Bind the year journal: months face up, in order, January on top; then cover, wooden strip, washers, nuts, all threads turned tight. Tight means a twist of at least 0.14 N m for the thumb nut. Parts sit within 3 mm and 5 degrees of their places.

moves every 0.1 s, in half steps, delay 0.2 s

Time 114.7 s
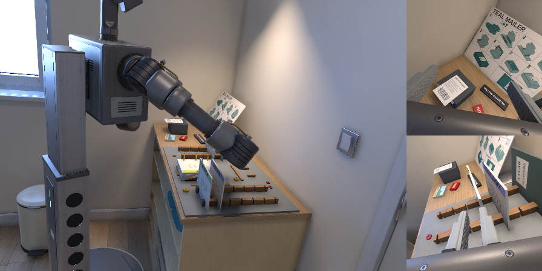C519 R529628604483533593599504516018e537589478 L465586696554549568579498439110e414624626

R488518549
R490514537
R494508519
hold
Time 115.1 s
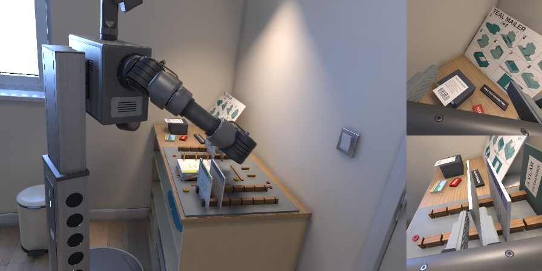C519 R529634615477535591597500524018e537591492 L465586696554549568579498439110e414624626

hold
R500498500
hold
hold
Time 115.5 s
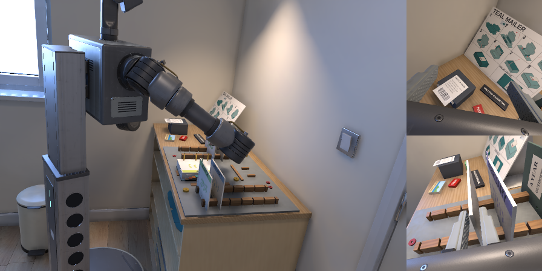C519 R529635618478535591597500524018e537592494 L465586696554549568579498439110e414624626

R500500500500500500482
hold
hold
hold
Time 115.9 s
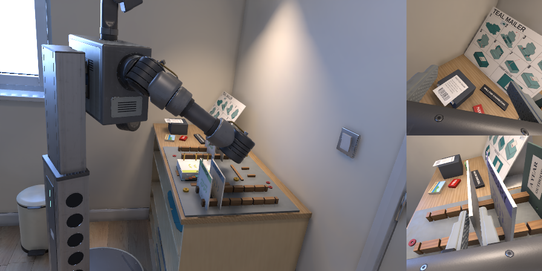C519 R529635618478535591597500524018e537592494 L465586696554549568579498439110e414624626

hold
hold
R500490500
R500472500
R500446500
